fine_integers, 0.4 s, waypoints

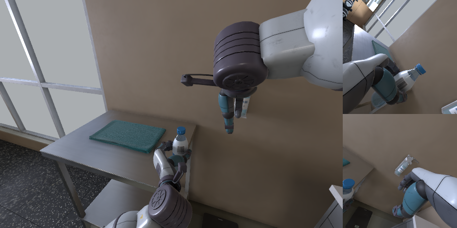R 654 -12 346, 20 -14 -97, 97 -11 22, 56, tips 21 20 154, 30 97 154, 6 96 155. L 667 155 176, 94 -28 -18, -28 -96 0, 53, tips 22 -20 153, 29 -93 154, 6 -94 154. Camera 208 30 564, 85 30 -44, 33 -94 0
65390,-1228,34589,21696,19168,853,5626,2093,1972,15368,2990,9658,15440,591,9618,15472,66662,15512,17626,22514,-3232,18843,5270,2194,-2044,15309,2947,-9274,15427,581,-9432,15438

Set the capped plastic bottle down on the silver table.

64072,-6124,35339,18989,19933,1237,5631,2098,1983,15370,3019,9630,15525,596,9599,15464,66144,25548,17691,22408,-3283,18703,3827,2321,-3946,15012,2984,-8109,15231,556,-8809,15323
